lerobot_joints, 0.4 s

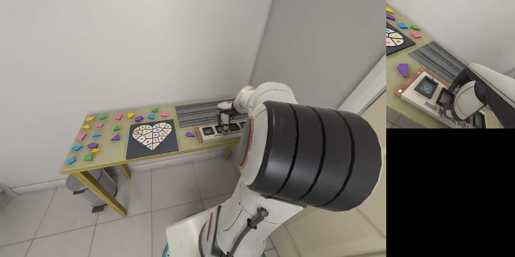R joints 36 -4 123 25 36 -62, 516 -226 53, 1 0 -100, 99 -14 1, 21, tips 22 36 176, 22 94 177, 9 62 105, -14 57 94, -30 56 85. Torso joints 332. Base. Camera 17 128 603, 68 -25 -69, -34 -94 0
{"j1.pos": 35.6, "j2.pos": -4.1, "j3.pos": 123.3, "j4.pos": 24.8, "j5.pos": 35.6, "j6.pos": -61.7, "grip.pos": 15, "thumb_x.pos": 21.8, "thumb_y.pos": 35.7, "thumb_z.pos": 176.4, "index_x.pos": 21.9, "index_y.pos": 94.2, "index_z.pos": 177.2, "middle_x.pos": 8.6, "middle_y.pos": 61.8, "middle_z.pos": 104.8, "ring_x.pos": -14.3, "ring_y.pos": 56.9, "ring_z.pos": 93.8, "little_x.pos": -30.5, "little_y.pos": 55.7, "little_z.pos": 84.8, "t1.pos": 332.2, "forward.pos": 0.0, "left.pos": 0.0, "turn_left.pos": 0.0}

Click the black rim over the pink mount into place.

{"j1.pos": 35.7, "j2.pos": -2.9, "j3.pos": 124.5, "j4.pos": 27.2, "j5.pos": 33.8, "j6.pos": -63.6, "grip.pos": 4, "thumb_x.pos": 22.8, "thumb_y.pos": 51.5, "thumb_z.pos": 173.2, "index_x.pos": 24.0, "index_y.pos": 80.7, "index_z.pos": 173.9, "middle_x.pos": 8.5, "middle_y.pos": 61.8, "middle_z.pos": 99.9, "ring_x.pos": -13.9, "ring_y.pos": 56.9, "ring_z.pos": 90.0, "little_x.pos": -29.5, "little_y.pos": 55.3, "little_z.pos": 81.2, "t1.pos": 331.2, "forward.pos": 0.0, "left.pos": 0.0, "turn_left.pos": 0.0}
